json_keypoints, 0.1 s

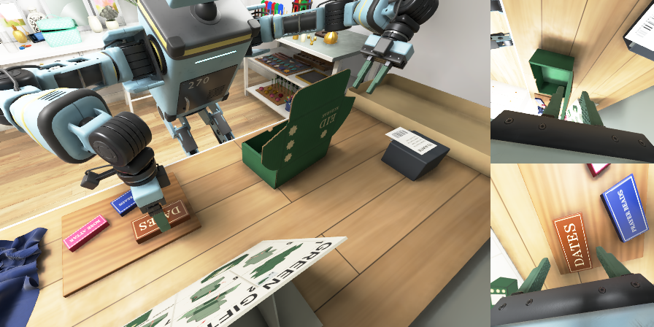R 524 -413 70, 0 0 -100, -99 16 0, 88. L 630 193 216, -3 -55 -84, 100 -3 -1, 32. Base. Camera 888 -439 503, -57 44 -69, 63 77 -2
{"right": {"points": [524.5, -413.5, 189.8, 577.2, -421.6, 69.5, 470.8, -404.2, 70.0]}, "left": {"points": [633.4, 258.8, 316.0, 655.9, 192.1, 215.4, 604.0, 193.7, 216.2]}, "base": [0.0, 0.0, 0.000]}

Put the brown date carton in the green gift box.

{"right": {"points": [524.0, -414.7, 182.4, 576.8, -422.8, 62.2, 470.3, -405.6, 62.6]}, "left": {"points": [633.1, 258.7, 316.3, 655.8, 192.0, 215.8, 604.0, 193.7, 216.3]}, "base": [0.2, 0.1, 0.001]}
